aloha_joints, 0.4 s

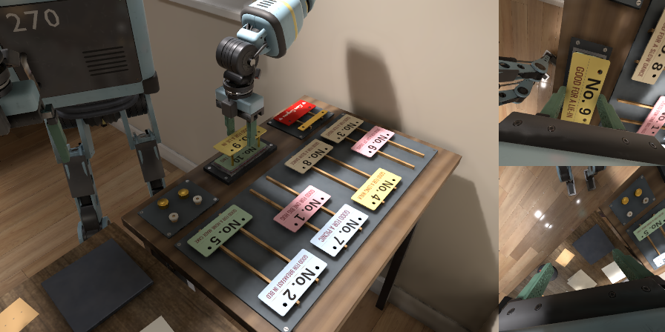R joints 98 27 -82 107 -95 96 -101, 425 -80 255, 0 0 -100, 0 100 0, 110. L joints 42 80 -69 139 51 -72 3, 228 333 71, 0 0 -100, 86 50 0, 57. Torso joints 487. Base. Camera 976 110 627, -73 24 -64, 32 95 -2
[0.732, 1.402, -1.202, 2.421, 0.896, -1.248, 0.057, 0.52, 1.707, 0.465, -1.430, 1.859, -1.650, 1.684, -1.759, 1.00, 0.487, 0.000, 0.000, 0.000]

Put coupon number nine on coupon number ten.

[0.717, 1.389, -1.212, 2.400, 0.873, -1.234, 0.057, 0.46, 1.707, 0.465, -1.430, 1.859, -1.650, 1.684, -1.759, 1.00, 0.487, 0.000, 0.000, 0.000]
